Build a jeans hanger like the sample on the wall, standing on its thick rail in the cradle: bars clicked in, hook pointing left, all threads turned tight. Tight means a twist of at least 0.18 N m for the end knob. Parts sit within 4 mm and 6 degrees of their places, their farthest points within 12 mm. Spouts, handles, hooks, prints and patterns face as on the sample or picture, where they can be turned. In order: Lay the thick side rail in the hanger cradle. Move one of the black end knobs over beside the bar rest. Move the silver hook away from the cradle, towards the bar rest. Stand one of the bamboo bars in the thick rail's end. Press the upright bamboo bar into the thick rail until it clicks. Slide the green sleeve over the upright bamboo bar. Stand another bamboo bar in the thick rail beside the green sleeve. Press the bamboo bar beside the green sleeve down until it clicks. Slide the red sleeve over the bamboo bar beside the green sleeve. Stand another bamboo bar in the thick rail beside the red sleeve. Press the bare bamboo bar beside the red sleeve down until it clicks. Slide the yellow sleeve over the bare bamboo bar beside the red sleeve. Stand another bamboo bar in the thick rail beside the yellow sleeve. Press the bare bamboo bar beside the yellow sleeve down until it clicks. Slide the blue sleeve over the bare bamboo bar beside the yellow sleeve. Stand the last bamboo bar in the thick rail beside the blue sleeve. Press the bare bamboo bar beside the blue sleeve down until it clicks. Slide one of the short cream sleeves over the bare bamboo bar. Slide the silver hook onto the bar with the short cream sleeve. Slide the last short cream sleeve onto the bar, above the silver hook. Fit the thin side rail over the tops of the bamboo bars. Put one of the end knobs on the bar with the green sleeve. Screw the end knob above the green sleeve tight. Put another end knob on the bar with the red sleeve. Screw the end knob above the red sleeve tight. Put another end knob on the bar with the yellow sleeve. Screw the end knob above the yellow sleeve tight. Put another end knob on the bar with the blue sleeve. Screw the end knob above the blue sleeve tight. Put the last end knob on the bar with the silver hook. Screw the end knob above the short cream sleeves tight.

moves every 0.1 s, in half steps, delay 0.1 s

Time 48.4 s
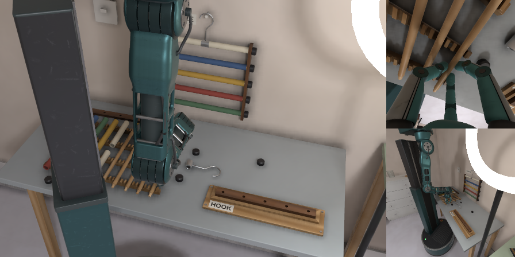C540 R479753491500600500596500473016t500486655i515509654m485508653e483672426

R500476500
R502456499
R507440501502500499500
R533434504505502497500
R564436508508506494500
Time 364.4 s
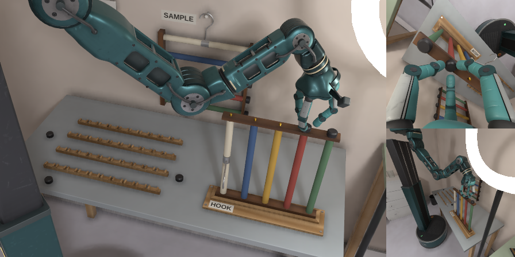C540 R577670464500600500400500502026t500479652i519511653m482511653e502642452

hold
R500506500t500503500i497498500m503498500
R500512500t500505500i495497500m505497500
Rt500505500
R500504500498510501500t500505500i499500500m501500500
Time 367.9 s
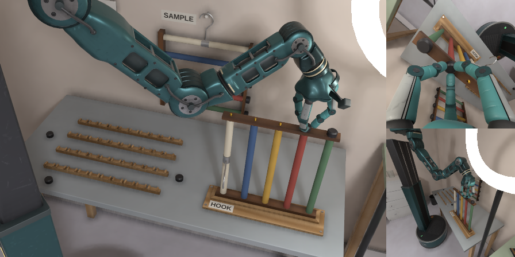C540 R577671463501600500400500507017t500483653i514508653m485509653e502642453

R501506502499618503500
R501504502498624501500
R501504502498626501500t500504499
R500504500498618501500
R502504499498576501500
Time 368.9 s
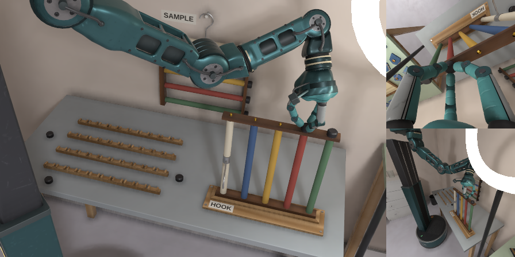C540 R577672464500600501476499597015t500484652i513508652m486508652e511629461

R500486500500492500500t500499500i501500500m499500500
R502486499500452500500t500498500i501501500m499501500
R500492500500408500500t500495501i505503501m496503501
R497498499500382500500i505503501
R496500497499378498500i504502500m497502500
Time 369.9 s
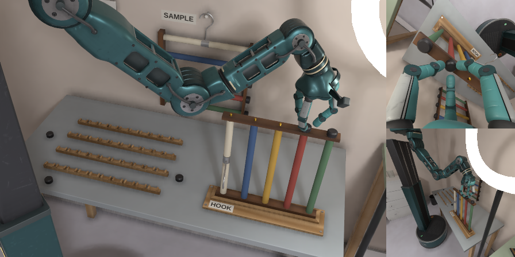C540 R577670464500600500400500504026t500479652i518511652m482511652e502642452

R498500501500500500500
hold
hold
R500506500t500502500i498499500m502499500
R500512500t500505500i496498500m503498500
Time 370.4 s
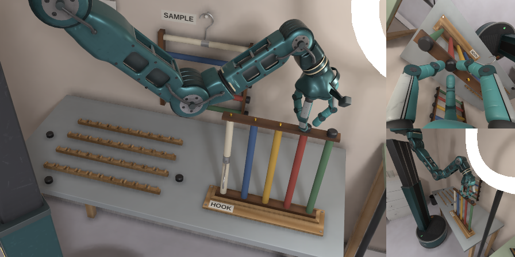C540 R577670464500600500400500502026t500479652i518511652m482511652e502642452

R500512500m503498500
R500504500500510500500t500505500i496498500m504498500
R498502501501550502500t500499500i501500500m501499500
R498504501501592502500t500505498i494496497m506497497
R499504503498618501500t500506497i493496496
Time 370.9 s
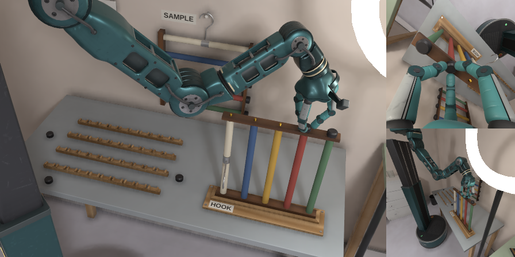C540 R577672463500600501401500515019t500482653i516509653m485509653e502642453

R499504503498624501500i493496497
R499504503498624501500
R498502501498616501500
R497502499498576501500
R499502498498532501500
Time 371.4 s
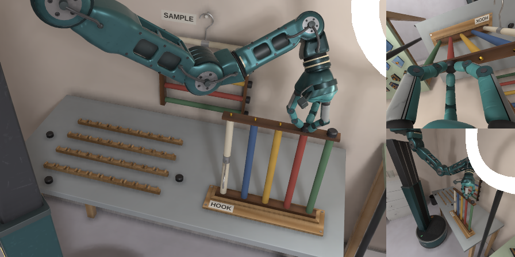C540 R577672464501600500470500595017t500483652i514508652m486508651e511629461

hold
R498502501
R498500501t500504499i496497498m503498499
R498492501501500502500t500501500i499499500m501499500
R500484500501492502500t500499500i501500500m499500500
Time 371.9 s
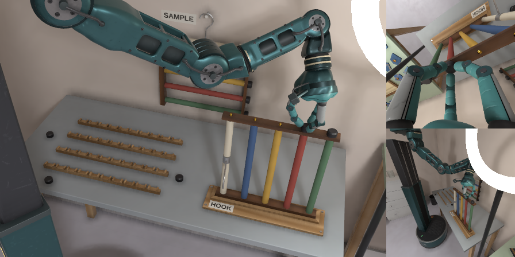C540 R577672464500600500476500597017t500483652i514508652m486508651e511629461

R501484502500452500500i502501500
R500492500502406499500t500496500i504502500m496502500
R497500499500382500500t500496500
R499500498500378500500i503502501m497502501
R499504498500376500500
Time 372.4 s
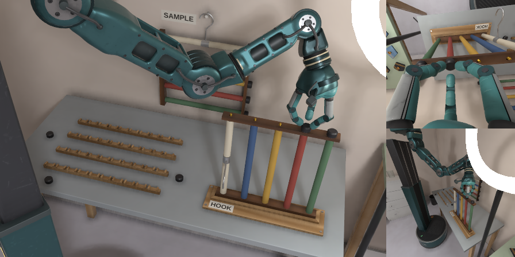C540 R577670464499600500422499563023t500480652i517510652m483510651e505638457

R501506497501384497500
R502506499501424497500
hold
hold
hold
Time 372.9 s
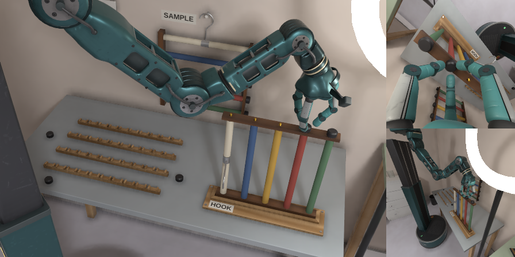C540 R577670464500600500400500502026t500479652i518511653m482510652e502642452

hold
R499506498t500502500i497499500m502499500
R499512498t500504500i496497500m504498500
R500510500t500504500i495497500
R500504500500508500500t500504500i498499500m504498500
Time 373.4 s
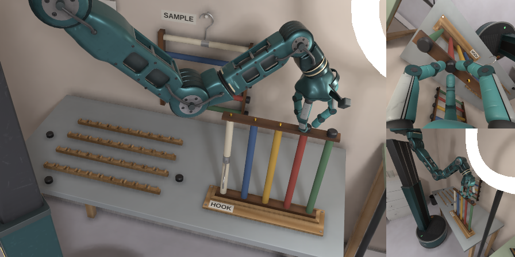C540 R577672464500600500400500502022t500481652i516510653m483510652e501643452

R498504501500548500500t500502499i495497498m504497498
R499504503501592502500t500504498i492496496m507496496
R499504503499618503500
R501504502498624501500t500505498m505497497
R501504502498626501500
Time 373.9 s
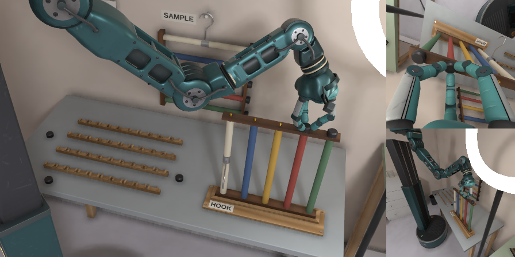C540 R577672464500600501421499561017t500482652i514508652m486508652e505637458

R500502500498618501500i494496497
R500502500498578501500
hold
hold
hold
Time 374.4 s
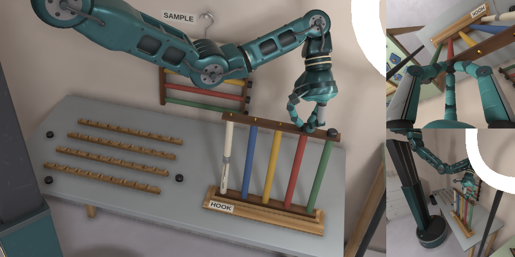C540 R577672464500600500476500597017t500483652i514508652m486508651e511629461

R500492500t500502499i497498499m502499499
R500484500500492500500t500501500i500500501m501500500
R501484502500452500500t500499500i502501500m499501500
R500494500500406500500t500495501i506503501m496503501
R497500499500382500500i505503500m495503501
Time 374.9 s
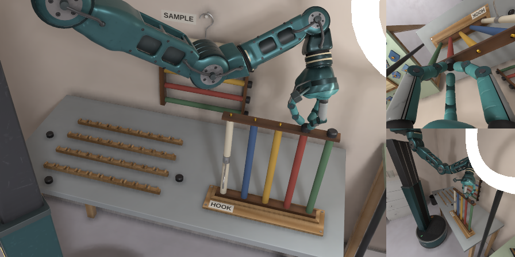C540 R577670464500600500456500590017t500483652i514508652m486508651e508633460

R498500496500376500500
R499502498500376500500t500499500
R501506497502384499500t500499500
R502506499501426497500
R502502499501470497500
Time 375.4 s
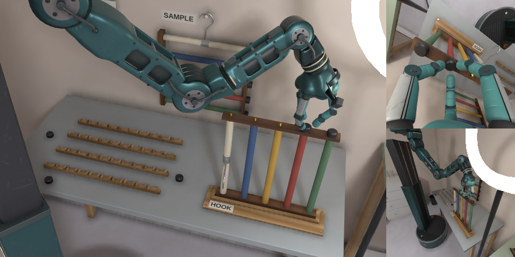C540 R577670464499600500401499515026t500479652i519511652m482511652e502641453

hold
hold
R498508501t500503500i498499500m502499500
R500514500t500505500i496498500m504498500
Rt500505500
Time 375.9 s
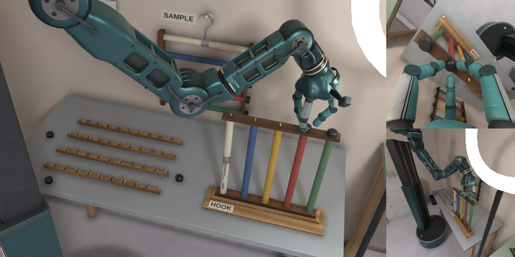C540 R577671464500600500400500502026t500479653i518511652m482510652e501642452

R500504500500510500500t500505500i496498500m504498500
R498502501499550503500t500503498i496498498m503498498
R498504501499592503500t500505497i492496496m507496496
R499504503501616502500t500507497i491495496m508496496
R499502503500624500500i493496497m506496498
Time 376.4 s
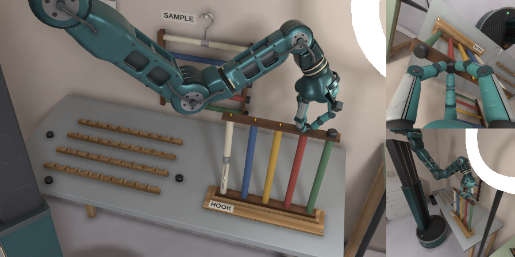C540 R577672463500600501410499543018t500483652i515509652m486508651e503640456

R498502501498626501500
R500502500496618502500
R500502500496576502500
R500502500498532501500
hold
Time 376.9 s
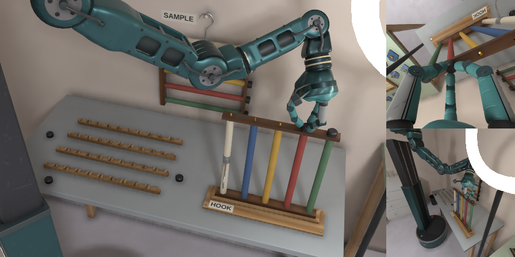C540 R577672464500600500475500597017t500484652i515509652m486508652e511629461

hold
R499492498t500504498i495497498m504497498
R500484500501492502500t500502499i498499499m502499499
R501486502500452500500t500499500i502501500m499501500
R500492500500406500500t500493501i506503501m495503501
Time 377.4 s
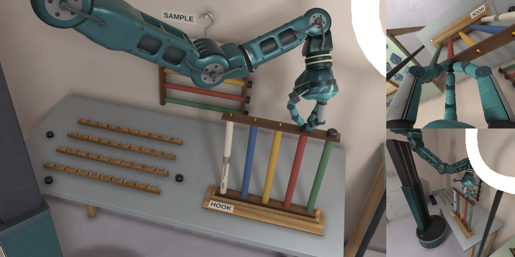C540 R577670464500600500474500597011t500486651i512507651m488507651e512628461

R497498499500380500500t500493501i506503501m494503501
R498500496502376499500
R499504498502378499500
R501508497499384498500
R502506499499426498500
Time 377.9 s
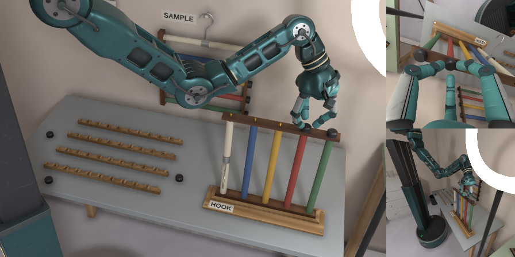C540 R577670464499600500403499524026t500479652i518511652m482510652e502641453

R500502500501470497500
hold
R498500501500500500500
Rt500503500i498499500m502499500
R500506500t500505500i496498500m504498500
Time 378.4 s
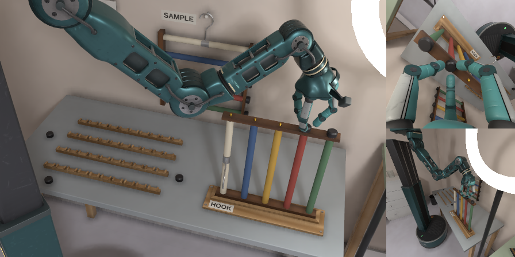C540 R577670464500600500400500502026t500479652i518511652m482510652e501642452

R500512500t500505500
R500512500t500505500i496498500m504498500
R500504500500510500500t500499500i499499500m502499500
R498504501501550502500t500504498i494497497m506496497
R498506501501592502500t500505497i493496496m507496496
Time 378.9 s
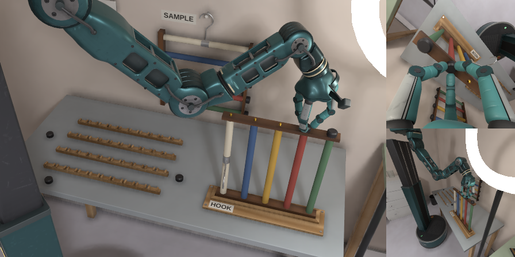C540 R577672464501600500400501504018t500484653i515509653m485509653e501643452

R501504502499618503500t500507498
R501504502498624501500t500506498i494497498
R499504503498626501500m505497498
R498504501498616501500
R499504498498576501500
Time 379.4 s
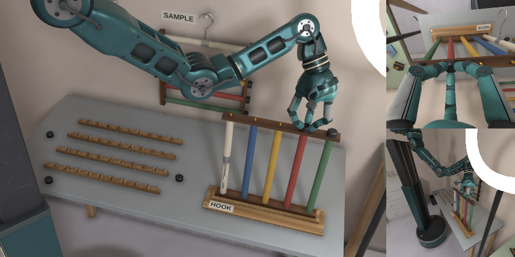C540 R577672464500600501445499583015t500485652i514508652m487508651e507634460

R499504498498532501500
hold
hold
R498494501t500504498i496497498m504498498
R498486501501492502500t500501499i499499499m501499499
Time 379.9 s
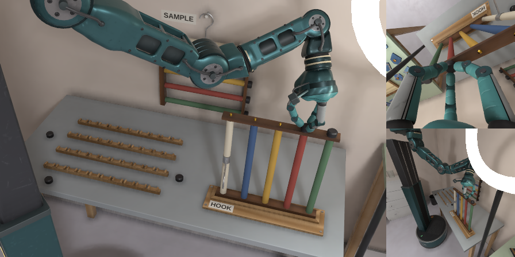C540 R577672464501600500476500597015t500485652i514508652m487508652e511629461

R501486502501452502500t500499500i501501500m499500500
R500494500500408500500t500494501i505503501m495503501
R497498499500382500500t500493501i506503501m494504501
R496500497500376500500m495503501
R499504498500376500500
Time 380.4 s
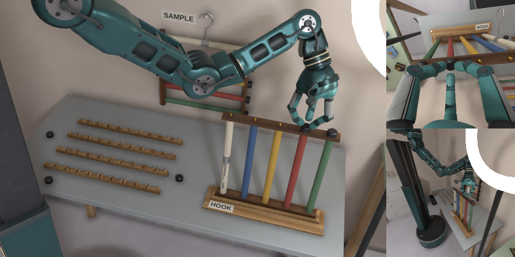C540 R577670464499600500430499571020t500481652i516509652m485509652e506636459

R501508497501386497500
R502506499501426497500
R502502499502468499500
R500500500500494500500
hold
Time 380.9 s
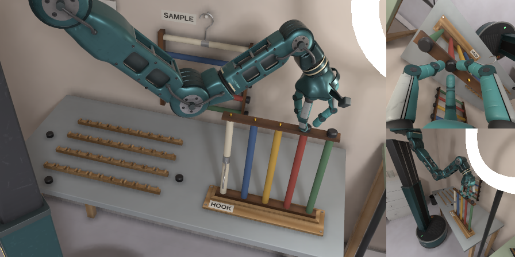C540 R577671463500600500400500501026t500479652i518510652m482510652e502642452

hold
R500506500t500503500i498499500m502499500
R500512500t500505500i496498500m504498500
Rt500505500
R498504501500510500500t500505500i496498500m504498500
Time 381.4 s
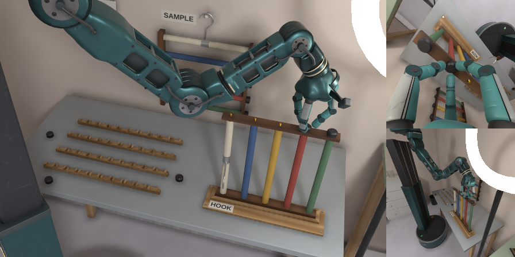C540 R577672464500600500400500502021t500482652i517510652m483510652e501643452

R498504501501550502500t500503498i496498498m504498498
R498504501501592502500t500505497i493496496m507496496
R498504501499618503500
R499504503498624501500i495497497
R499502503498624501500
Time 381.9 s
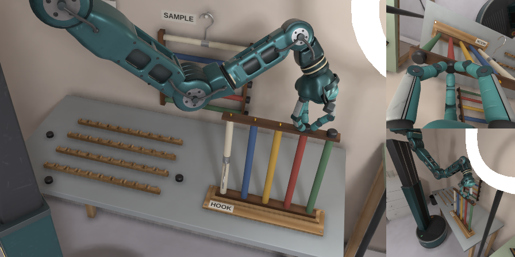C540 R577672463500600501421499561017t500483652i515508652m485508652e505637458

R498502501498618501500
R499502498498578501500
hold
hold
hold
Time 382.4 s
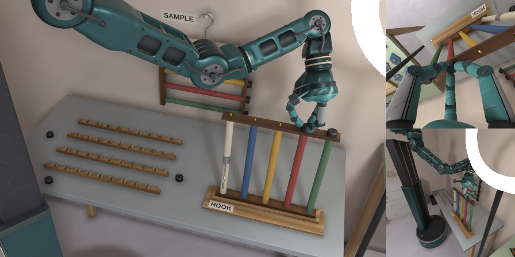C540 R577672463500600500476500597017t500483652i515509651m486508651e511629461

R498492501t500502499i498499499m502499499
R499482503500492500500t500501500i500500501m501500500
R501484502500452500500t500499500i502501500m499501500
R500494500500406500500t500495501i504502501m496502501
R499500498500382500500t500495501m496503501
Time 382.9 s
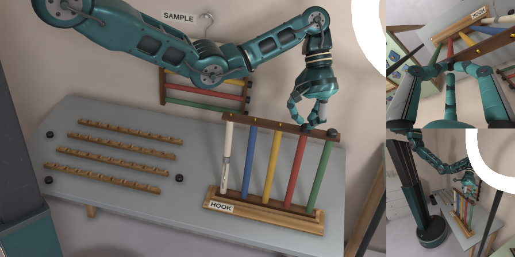C540 R577670464500600500464500593016t500484652i514508651m486508651e510630461

R499500498502378499500i503502501
R499502498502376499500t500498500
R501506497499384498500m499501500
R502506499499424498500
hold
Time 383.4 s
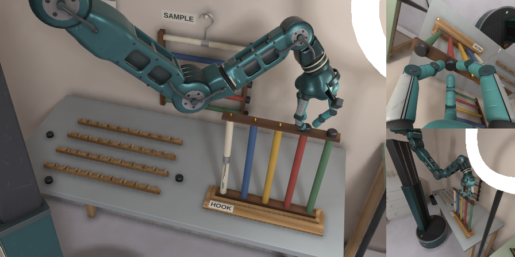C540 R577670464500600500401500515025t500479652i518510652m482510652e502642453

hold
hold
R500506500500500500500t500505500i496498500m504498500
R500512500
Rt500505500i496498500m504498500
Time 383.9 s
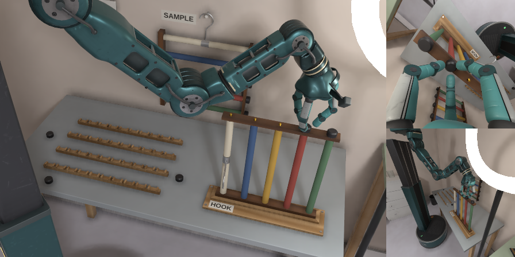C540 R577671464500600500400500502024t500480652i518510652m482510652e502642452

R500504500500510500500t500505500i501500500m504498500
R498504501501550502500t500503498i496498498m504498498
R498504501501592502500t500505497i493496496m507496496
R499504503500618500500t500506497i491495496m507496496
R499504503498624501500i493496497
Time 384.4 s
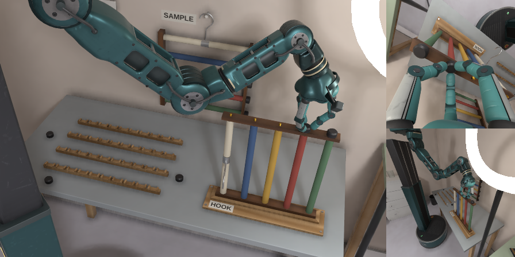C540 R577672464500600501409499542016t500484652i515508651m486508652e503640456

R499502503498626501500i493496498
R498502501498618501500
R498502501498578501500
hold
hold
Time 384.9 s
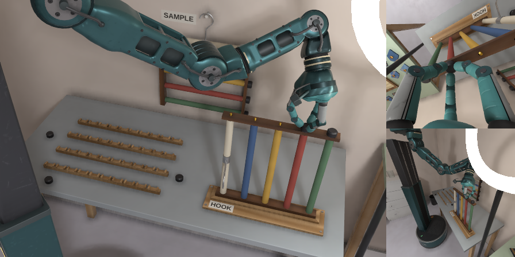C540 R577672464501600501474500596015t500484652i514508652m486508652e511629461

hold
R500492500t500503499i497498499m503498499
R500484500501492502500t500500499i501500500m501500500
R500486500500452500500t500498500m499501500
R500494500500408500500t500493501i506503501m494503501
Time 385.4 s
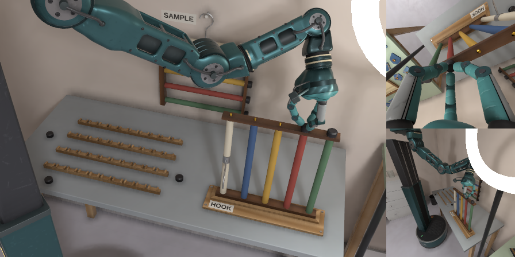C540 R577670464500600501474499597012t500486651i512507652m488507651e511628461

R497500499500382500500
R499500498500376500500m496502501
R499504498499376498500
R501506497501386497500
R502506499502426499500
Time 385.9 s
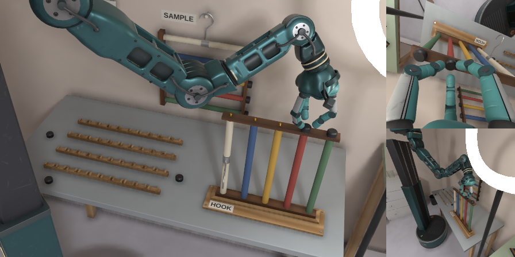C540 R577670464500600500403500524025t500479652i518510653m482510652e502642453

R502502499500470500500
R500500500500494500500
hold
R498500501
hold
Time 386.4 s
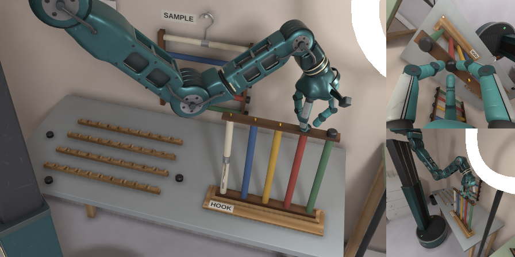C540 R577671464500600500400500502025t500479652i518510653m482510652e502642452

hold
R500508500t500505500i495497500m504498500
R500512500
R498510501t500505500i495497500m504497500
R498504501500510500500t500501500i499499500m501500500
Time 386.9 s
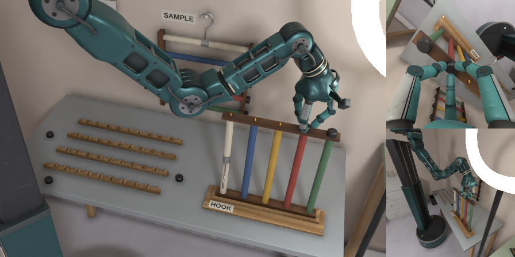C540 R577672464500600500400500502019t500483653i515509653m485509653e501643452

R498506501501550502500t500505497i493496496m507496496
R498506501501592502500t500506497i492496496
R499504503498616501500
R499504503498624501500t500505498
R499504503498626501500
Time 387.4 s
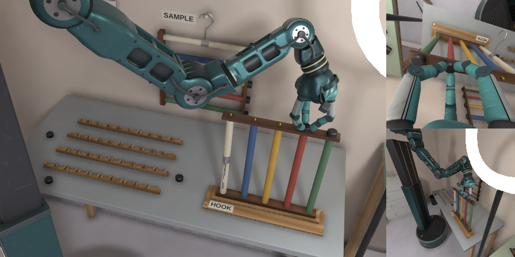C540 R577672464500600501428499569016t500484652i514508652m486508652e505637458

R500504500498618501500
R500504500498576501500
R499502498498532501500
hold
hold
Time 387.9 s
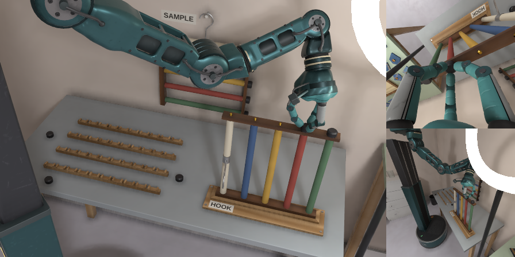C540 R577672464500600500476500597016t500484652i514508652m486508652e511629461

R500494500t500503499i495497498m504497499
R500484500500492500500t500501499i498499499m501499499
R501486502500452500500t500499500i501501500m499501500
R500494500501408502500t500495501i506504501m495503501
R497500499500382500500t500494501i507504501m494503501
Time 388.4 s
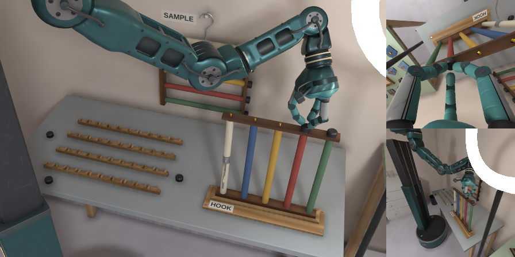C540 R577670464499600500447499585016t500483652i514508652m486508652e508633460

R498500496502376499500
R499504498502376499500
R501506497499386498500
R502506499499426498500
R500502500500470500500
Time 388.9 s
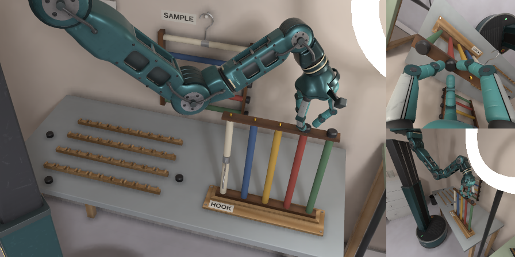C540 R577671464500600500400500508026t500479652i519511652m482511652e502642453

hold
hold
R500508500t500502500i498499500m502499500
R499514498t500505500i496498500m504498500
Ri496498500
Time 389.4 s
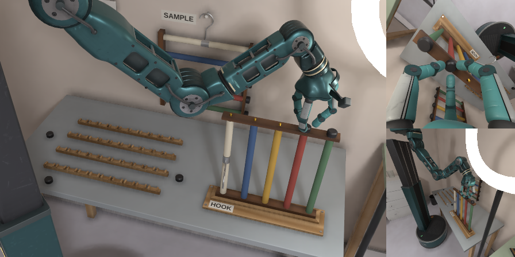C540 R577672464500600500400500502022t500481652i517510652m483510652e501643452

R500504500500510500500t500502500i496498500m504498500
R498502501500548500500t500502499i496498498m503498499
R499504503500592500500t500505497i493496496m507496496
R499504503500618500500
R499504503498624501500t500507498i493496497
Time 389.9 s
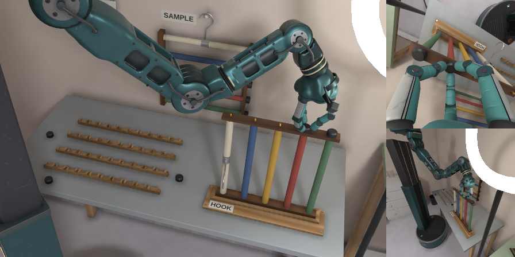C540 R577672464500600501415500552016t500483652i514508651m487508651e503640456

R499504503499624503500m504497498
R500504500499618503500i495497499
R497504499498578501500
R497504499
Rt500503499i494496497
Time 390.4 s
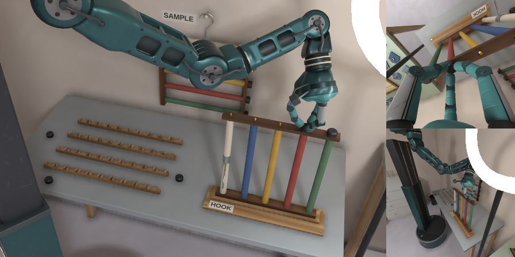C540 R577672463501600500475500597014t500486652i514508652m487508651e511629461

hold
R498504501t500502499i496497498m504498499
R498496501t500501500i499499500m501499500
R498488501501494502500t500499500i501500500m499500500
R499488503501452502500t500499500i502501501
R500494500500406500500t500496500i504502500m496502500
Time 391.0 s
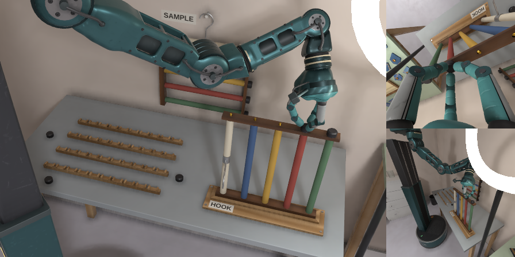C540 R577671464500600500474500597014t500485652i513508652m487508651e511629461

R497500499500382500500t500490500i508505500m491505501
R499500498500378500500m493504501
R499510498500376500500
R501518497501384497500t500498501
R502516499501426497500m499501500
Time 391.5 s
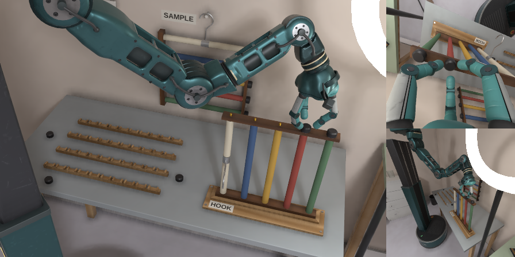C540 R577671464499600500406499535032t500475652i521512652m479512652e503640455

R500506500502470499500
hold
R498500501500500500500
Rt500504499i498499500m502499500
R500504500t500506499i496498500m504498500
